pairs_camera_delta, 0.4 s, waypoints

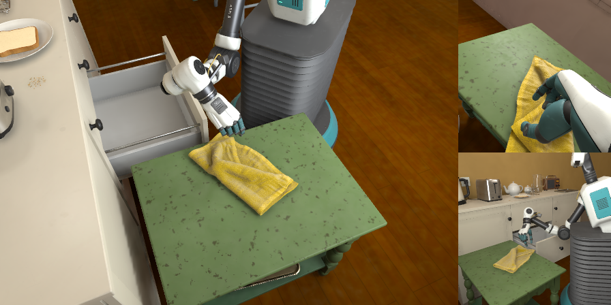R 15 -76 1008, 21 46 86, 66 58 -47, 26, tips 15 18 124, 15 75 125, 7 44 75, -10 40 66, -22 39 59. Camera 1383, 0 -60 -80

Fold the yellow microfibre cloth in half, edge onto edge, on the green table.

position x=-26 y=+31 z=+47 rotation rx=-0.6 ry=-2.3 rz=+0.1 grip=-1 thumb thumb_x=+0 thumb_y=+0 thumb_z=+0 index index_x=+0 index_y=+0 index_z=+0 middle middle_x=+0 middle_y=+0 middle_z=-1 ring ring_x=+0 ring_y=+0 ring_z=+0 little little_x=+1 little_y=+0 little_z=-1
